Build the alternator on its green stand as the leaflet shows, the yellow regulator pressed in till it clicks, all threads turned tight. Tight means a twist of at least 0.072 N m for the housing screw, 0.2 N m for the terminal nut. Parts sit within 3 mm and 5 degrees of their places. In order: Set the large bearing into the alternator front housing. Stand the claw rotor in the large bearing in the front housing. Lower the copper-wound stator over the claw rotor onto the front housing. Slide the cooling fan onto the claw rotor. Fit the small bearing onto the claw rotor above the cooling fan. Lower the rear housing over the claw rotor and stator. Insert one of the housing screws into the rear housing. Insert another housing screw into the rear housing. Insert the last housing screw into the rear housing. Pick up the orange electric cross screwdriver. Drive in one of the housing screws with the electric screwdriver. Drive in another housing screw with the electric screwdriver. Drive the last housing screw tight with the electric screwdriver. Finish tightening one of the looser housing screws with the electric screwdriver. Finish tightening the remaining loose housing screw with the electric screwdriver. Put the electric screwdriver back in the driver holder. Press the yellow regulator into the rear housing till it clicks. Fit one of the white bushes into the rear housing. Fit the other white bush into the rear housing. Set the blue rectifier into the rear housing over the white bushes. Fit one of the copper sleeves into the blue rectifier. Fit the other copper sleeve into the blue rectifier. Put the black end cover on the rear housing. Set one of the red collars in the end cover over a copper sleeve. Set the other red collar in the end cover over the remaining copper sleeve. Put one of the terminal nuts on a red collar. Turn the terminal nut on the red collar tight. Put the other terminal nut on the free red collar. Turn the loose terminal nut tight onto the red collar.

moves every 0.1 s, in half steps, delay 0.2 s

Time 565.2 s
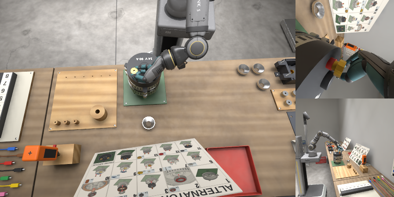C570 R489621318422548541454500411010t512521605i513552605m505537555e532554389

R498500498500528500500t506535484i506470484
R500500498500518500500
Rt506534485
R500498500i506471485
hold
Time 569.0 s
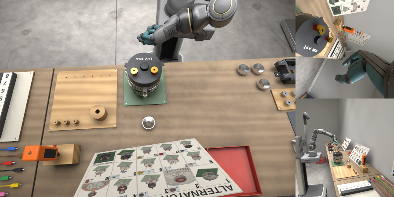C570 R498596339434548558434500425021t513516604i513563606m505536562e538545406

hold
hold
hold
hold
hold
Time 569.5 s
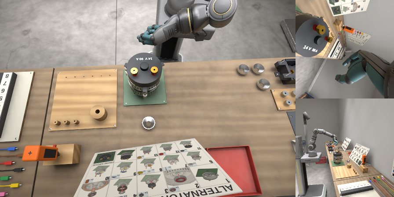C570 R498596339434548558434500425021t513516604i513563606m505536562e538545406

done
